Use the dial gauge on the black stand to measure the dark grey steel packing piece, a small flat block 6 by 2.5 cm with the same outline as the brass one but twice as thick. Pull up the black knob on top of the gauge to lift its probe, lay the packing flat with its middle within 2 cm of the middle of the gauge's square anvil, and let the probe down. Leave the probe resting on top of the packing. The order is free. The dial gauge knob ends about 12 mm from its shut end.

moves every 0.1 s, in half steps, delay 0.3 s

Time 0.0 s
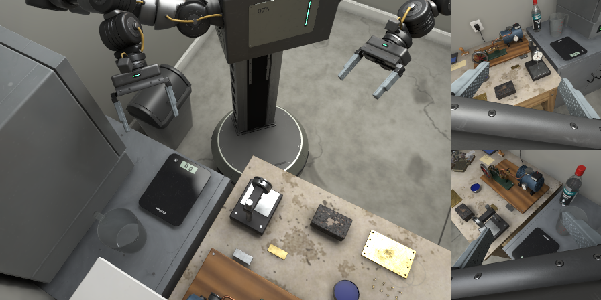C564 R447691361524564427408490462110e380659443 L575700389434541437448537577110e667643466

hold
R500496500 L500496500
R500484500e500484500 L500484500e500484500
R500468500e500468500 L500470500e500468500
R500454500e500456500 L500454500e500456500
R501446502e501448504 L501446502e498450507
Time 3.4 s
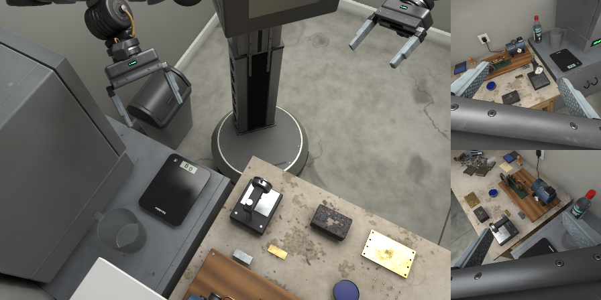C564 R455675354539562432416492446110e377652427 L575670389434541437448537577110e667613466

R509598495497494491500e512646504
R503600501499498492500e518646519
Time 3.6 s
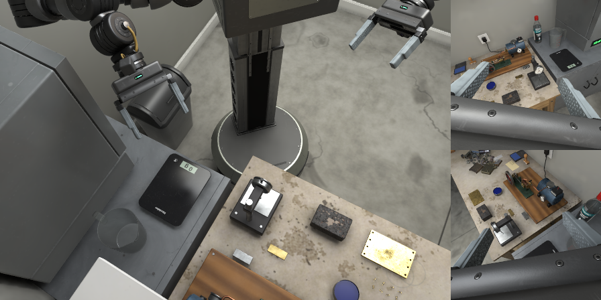C564 R458683352544561434419494441110e377665423 L575670389434541437448537577110e667613466

R493608509500502494500e524644540
R484608514500506496500e529636555
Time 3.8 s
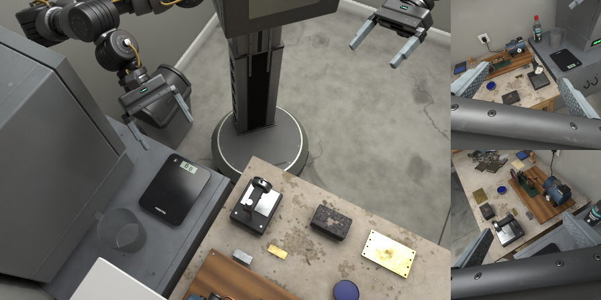C564 R460693350548559435421496438110e378680423 L575670389434541437448537577110e667613466

R475610524503512497500e532626574
R469608533506514500500e535612583
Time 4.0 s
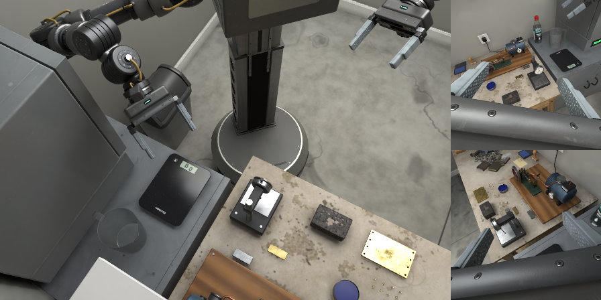C564 R460703351550557435422499438110e380695426 L575670389434541437448537577110e667613466

R465604539507516502500e538594590
R463600544508516504500e539580592
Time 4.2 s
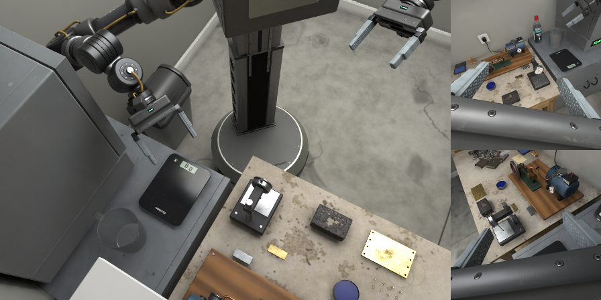C564 R458714352550557434420500440110e384708433 L575670389434541437448537577110e667613466

R462592548508516505500e538564590
R465580549509514507500e535548583
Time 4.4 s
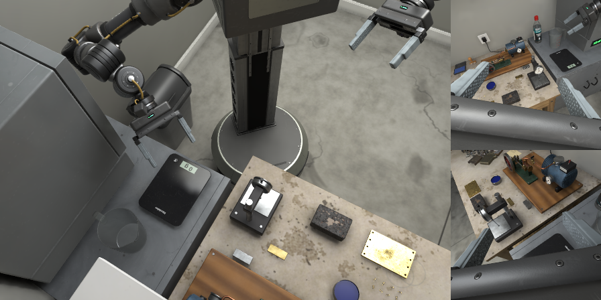C564 R454725356546558433417501444110e388718442 L575670389434541437448537577110e667613466

R468568546509512507500e532536574
R473556542507510506500
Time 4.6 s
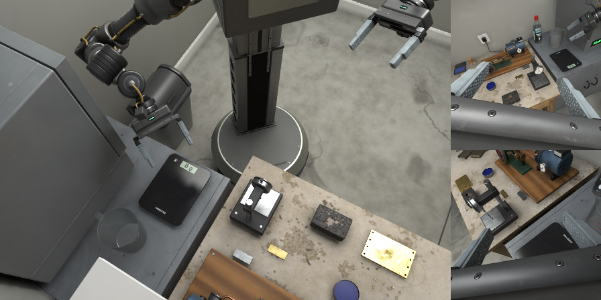C564 R451735360542560432414502449110e391725452 L575670389434541437448537577110e667613466

R480542533507508506500
R487526522
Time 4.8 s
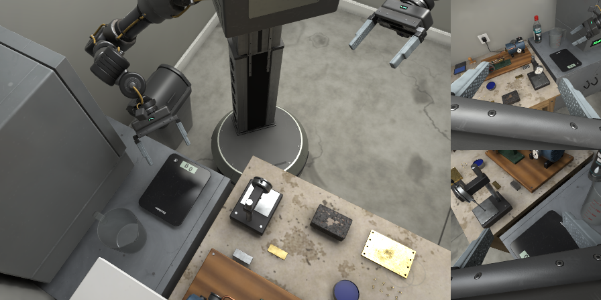C564 R447743365537563432412501453110e395729459 L575670389434541437448537577110e667613466

R493512509503502501500
hold
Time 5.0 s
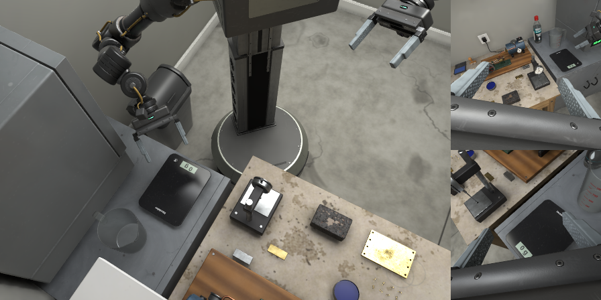C564 R445748369534565432410501456110e398731465 L575670389434541437448537577110e667613466

R500500500
hold
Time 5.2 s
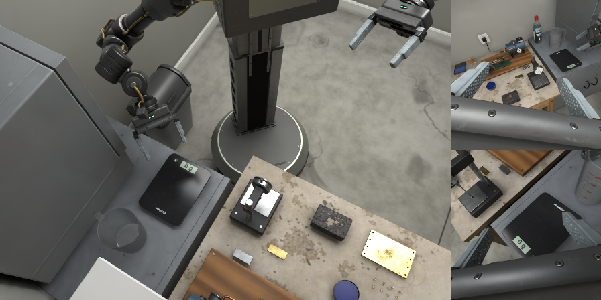C564 R443750371532567433410500457110e398732467 L575670389434541437448537577110e667613466

hold
R515518499500500500490e508508504 L486510490502500499500e492502473
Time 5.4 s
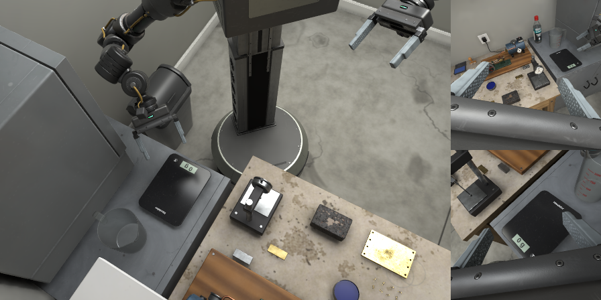C564 R443751371532567433410500457110e398732467 L575670389434541437448537577110e667613466

R531540497500500500480e520520508 L468524478504498499500e484508440
R550562486 L449544461508498499500e473518403
R564576472500502500475 L436558449512496498490e464530381
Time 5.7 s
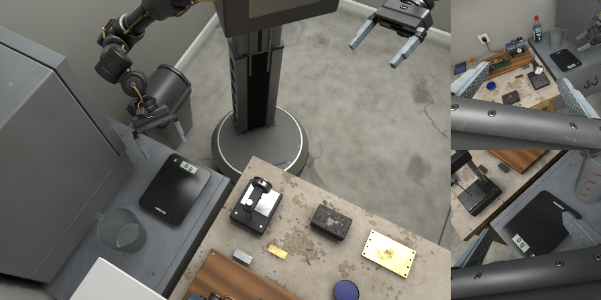C564 R443751371532567433410500457110e399732467 L575670389434541437448537577110e667613464

R575576455 L430568445516496498500e453538373
R578568441500500500490 L429572446518496497480e436528379
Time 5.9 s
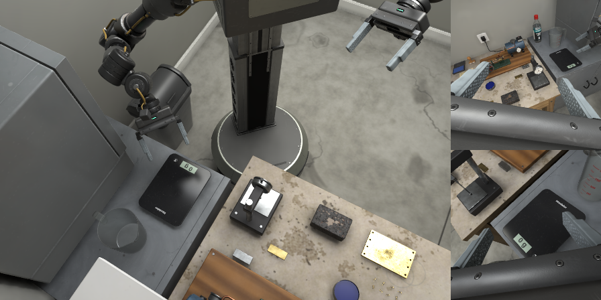C564 R447755371532567433410500457099e403736467 L571673387435542437448536577110e664615456

R578554428 L432574450520494497500e420516389
R573544422500498500490 L432576455519494495490e409510399
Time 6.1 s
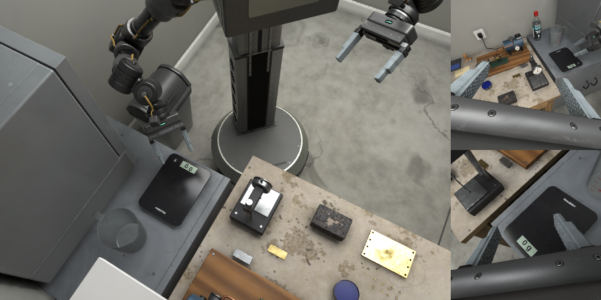C564 R454763368532567433409500457081e413745465 L565679381436546438447532578109e660618443

R570532412500490500500 L434578454519494495500e406514409
R568526407501480502491 L434582454522494496490
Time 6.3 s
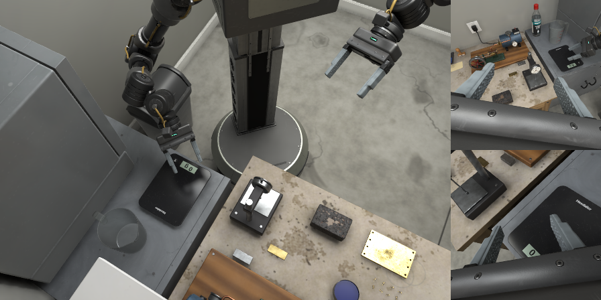C564 R462770361532567433410500457071e423751460 L558687376437550440446527580090e652620431

R564520402501472502500 L436582453522494496500
R561516400501466502490e516482372 L438584455522494496490
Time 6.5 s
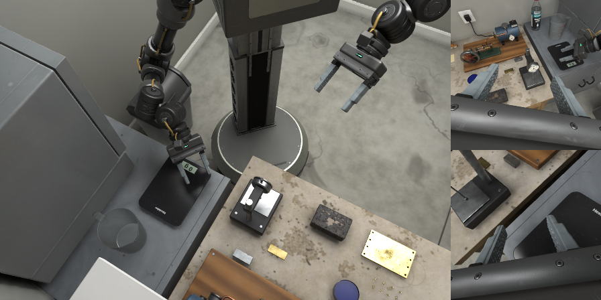C564 R469774353533567433410500456061e431755452 L551694371440556443445523580080e642621422

R554510403502462499500e515472368 L441582456521494494500
R552506404502460499490e516460366 L440582458521494494490
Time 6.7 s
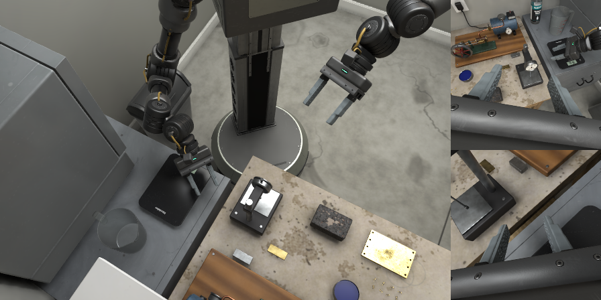C564 R474776346536567435413500451052e433755446 L546700368441559445444519581070e638623418

R547508403500460500500e518448365 L440584458519494495500
R547510402501460502500e526436362 L440584458516494498490
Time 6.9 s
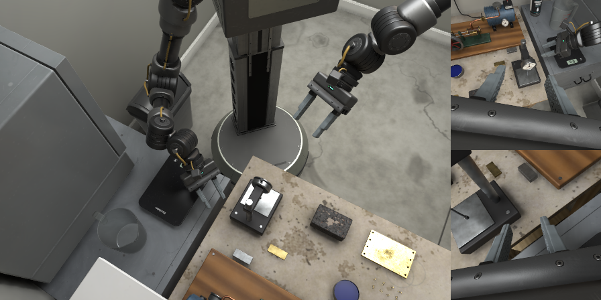C564 R482778333545568442421499439042e436752427 L538711362443566450442512581060e625629408

R542512407501466502500e522426370 L447576462514494497500
R536510414500472500500e516416381 L456566467510496498490
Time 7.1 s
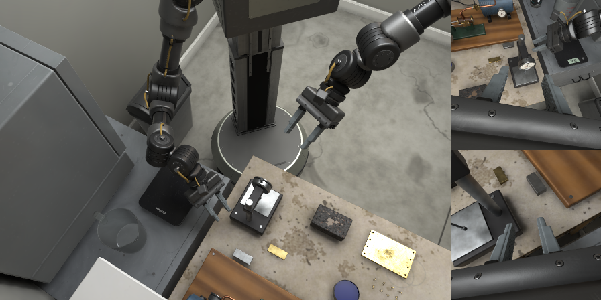C564 R487779324552568449430500429032e437748414 L532719358446570454441507580050e616634403

R521510437500482500500e509426409 L468548476506498500500
R510506458500490500500e507444440 L478532487
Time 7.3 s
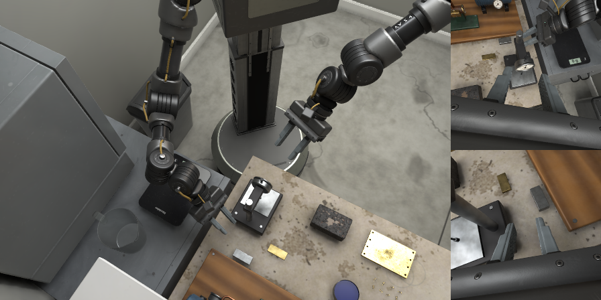C564 R492781314559568456440500420032e440741400 L526728353447573457439503579040e609640399

R503502480e503470469 L490514495502500499500
L497504499
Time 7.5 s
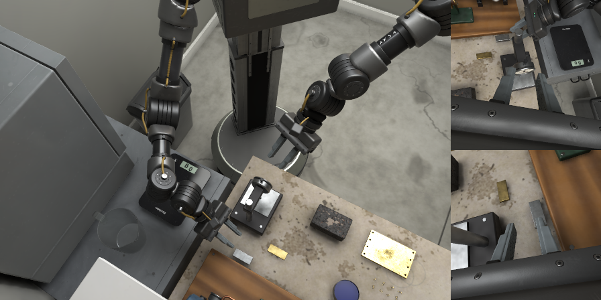C564 R496782305562568462448500415032e441732390 L521734350448575459438501579030e604645397

hold
hold
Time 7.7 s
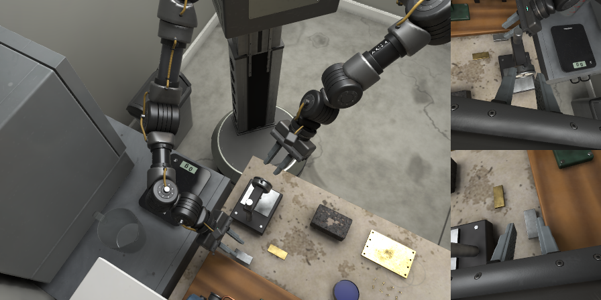C564 R496783302563568464450500413032e442729387 L519737349448575460438500579030e602647396

hold
R504516499 L492510495
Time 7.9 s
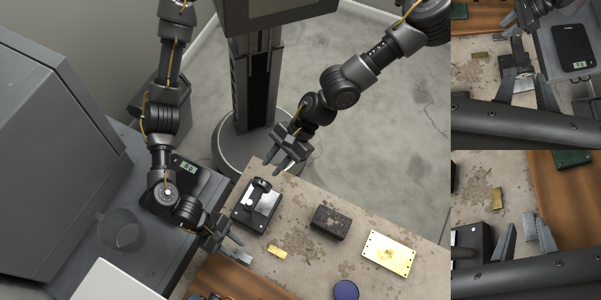C564 R496782302563568464450500413032e442729386 L519737349449576460438500579030e602647396

R506530498e504492492 L485520488500500500497
R506538498e503490490 L477532485e482542492
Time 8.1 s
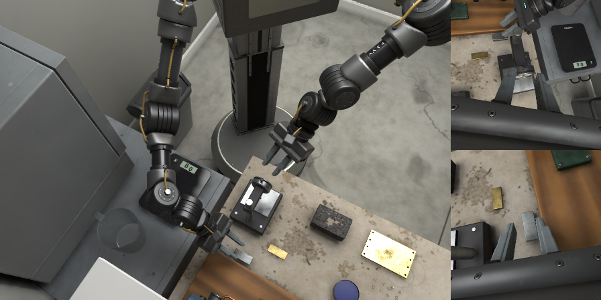C564 R496782302563568464450500413032e442729387 L519737349449576460438500579030e602647396

R501534497e501490491 L478534481e486550490
R500528500e502494495 L480530486e486544492
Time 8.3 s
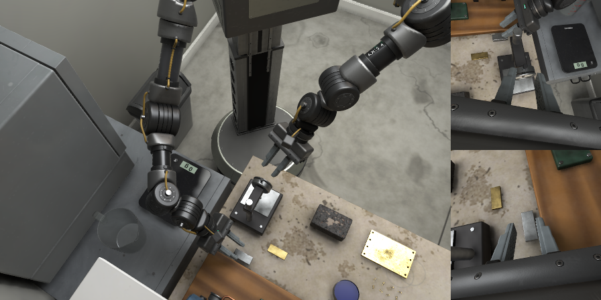C564 R497785302563568464450500413032e442728386 L518739348449576460438500579030e600649395

R500520500e500494496 L485522488498500501497
R500516500 L489514493
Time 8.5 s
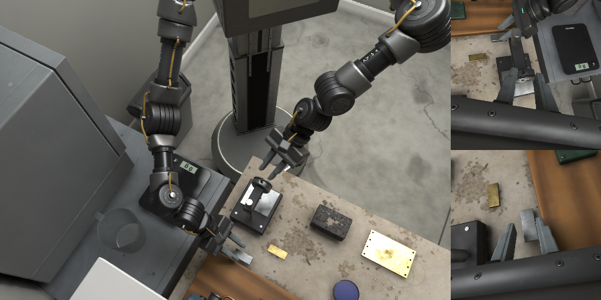C564 R497789301563568464450500413032e443727385 L515743346449576460438500579027e599654395

R498514501 L493510494e495520498
R500510500 L495506498e502516499
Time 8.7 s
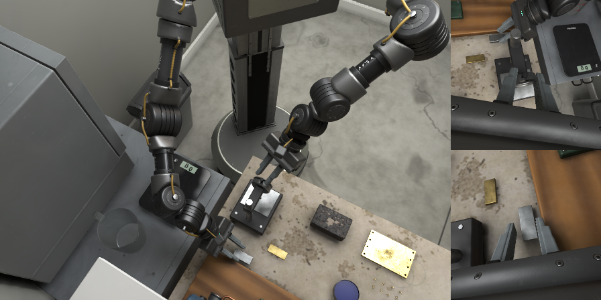C564 R497791301563568464450500413032e443727384 L514745344448576460438500579024e597657394

hold
hold
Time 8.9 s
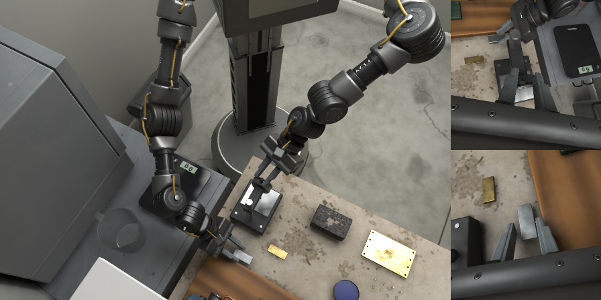C564 R497793301563568464450500413032e443726384 L513746344448575459438500579024e597659394

L502500499
R500498500501500502481 L502500499500500500476
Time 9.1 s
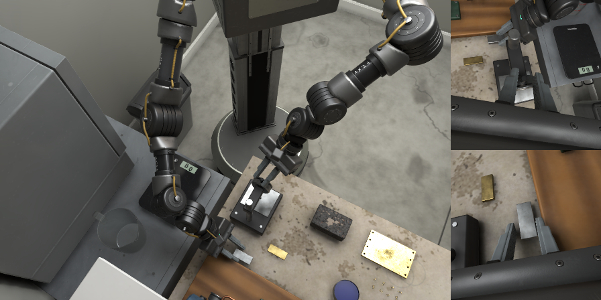C564 R497793301563568464450500413032e444726384 L513747344448575460438500579024e597660394

hold
R500500500500500500500
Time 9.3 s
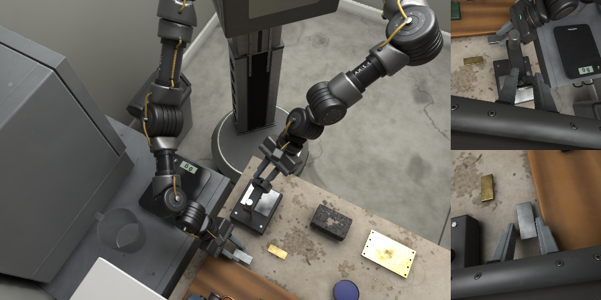C564 R497793301563568464450500413032e444726384 L513747344448575459438500579024e597660394

R501500502
hold
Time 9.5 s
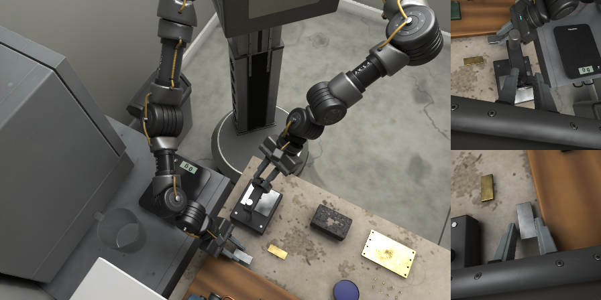C564 R497793301563569464450500413024e444726384 L513747344448575459438500579011e597660394

hold
hold
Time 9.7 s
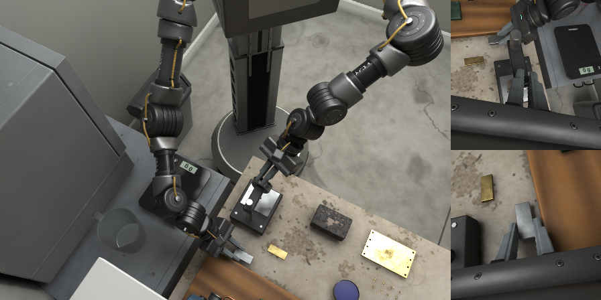C564 R497793301563569464450500413024e443726384 L513747343448575459438500579008e597660394

hold
R495482510
R489464523500502500500
R480454544500512500500
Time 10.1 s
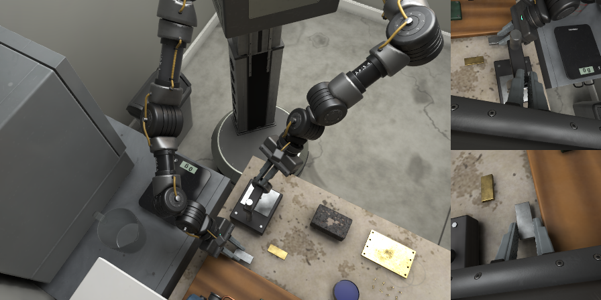C564 R497793301563569464450500413024e443727384 L513747343448575459438500579008e597660394

R471458564499522498500
R469466578499530498500
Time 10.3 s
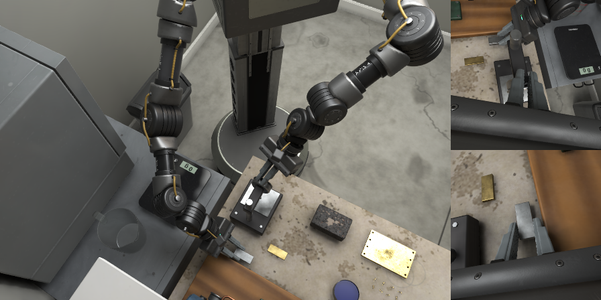C564 R497792302563569464450500413024e440728387 L513747343448575459438500579008e597660394

R472472581499534498500
R483478585499536498500
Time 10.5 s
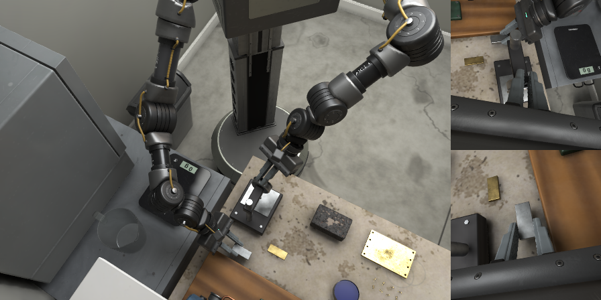C564 R495787307560569461446500416024e432733395 L513747343448575459438500579008e597660394

R487482590499538498500
R496486598499532498500
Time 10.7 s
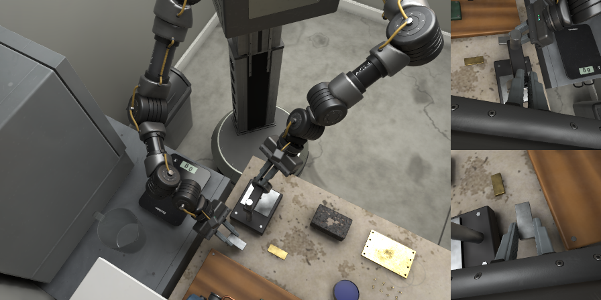C564 R491784315556569454437500423024e426738405 L513747343448575459438500579008e597661394

R506490609500522500500e481528599
R522492611498510501500 L499494503
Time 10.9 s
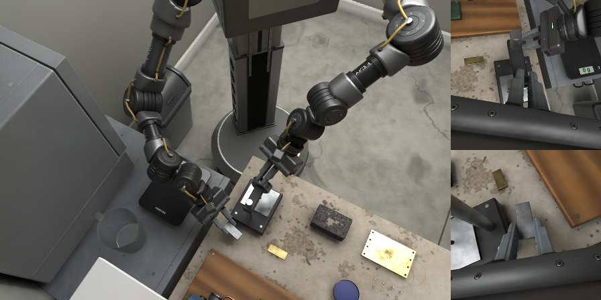C564 R489782323550569447427500431024e421741416 L513747343448575459438500579008e597661394

R534494609 L499486503
R543498597 L499478503
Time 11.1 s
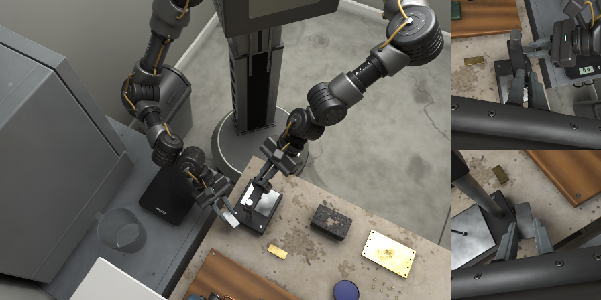C564 R489781333544569442420500440024e419744426 L513747343448575460438500579008e597660394

R550500582 L499476503
R549502558 L499478503
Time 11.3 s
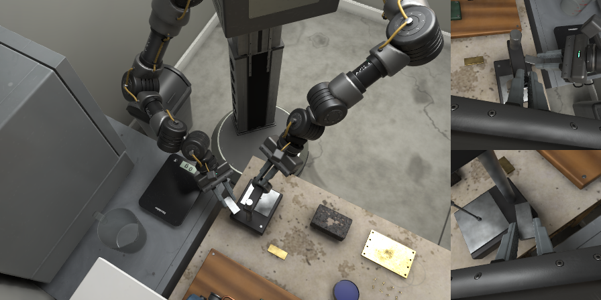C564 R491781344542569441418500442024e418746434 L513746343448575460438500579008e597660394

R541504536 L499478503
R526504518 L499484503
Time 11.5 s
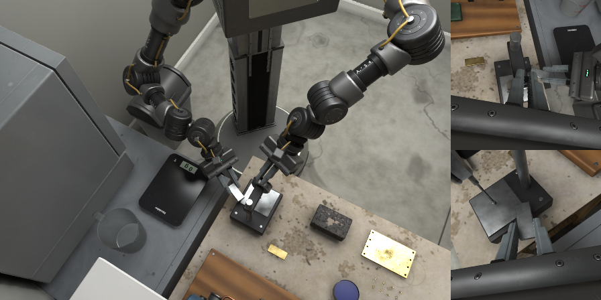C564 R496781354542569441419500442024e420748441 L513744343448575460438500579008e598658394

L499490503
L499496503500500500500
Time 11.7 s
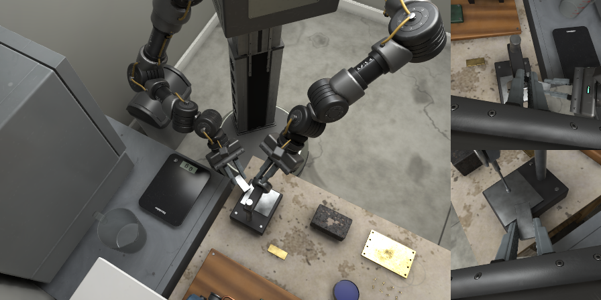C564 R500781359542569441419500442024e423751444 L513742343448575460438500579008e598657394

hold
hold
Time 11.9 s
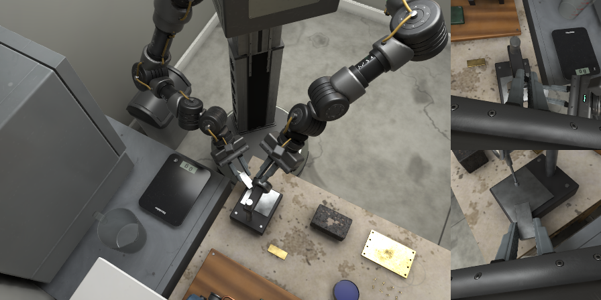C564 R503781360542569441419500442024e424751445 L513741343448575460438500579008e598656394

hold
hold
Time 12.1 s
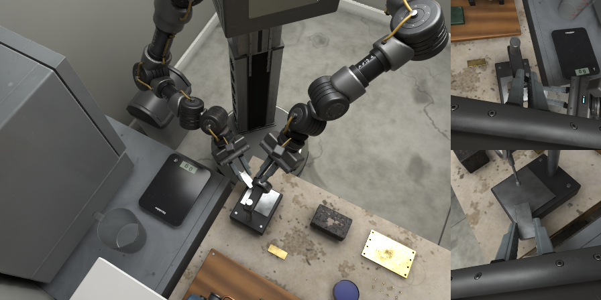C564 R503781360542569441419500442024e424751445 L513741343448575460438500579008e598656394

hold
hold
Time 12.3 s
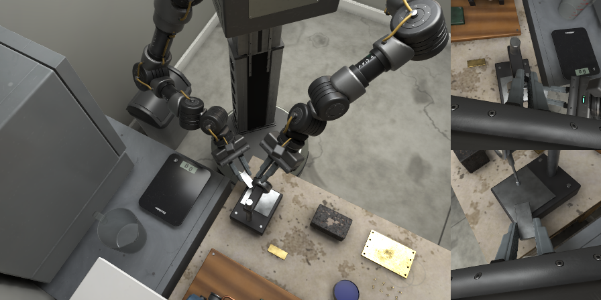C564 R503781360542569441419500442024e424751445 L513741343448575460438500579008e598656394

hold
hold
